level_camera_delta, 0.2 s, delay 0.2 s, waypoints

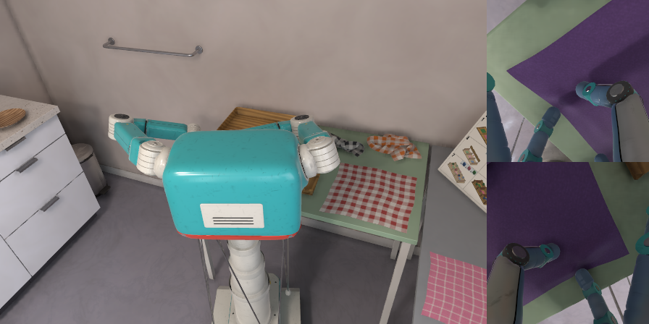R -122 1076 1219, 1 100 0, -31 0 -95, 27, tips 0 -20 123, 93 0 111, 0 20 124, -96 0 109. L -285 1075 1288, 1 100 -1, 22 0 98, 27, tips 0 20 123, 96 0 109, 0 -20 124, -96 0 109. Base. Camera 1095, -6 62 78, 100 9 0

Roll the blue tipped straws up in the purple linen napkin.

R500504499500501499498t500500500i501500499m500499499r501500501 L501504500501500500499t500500500i500500500m500501500r500500500
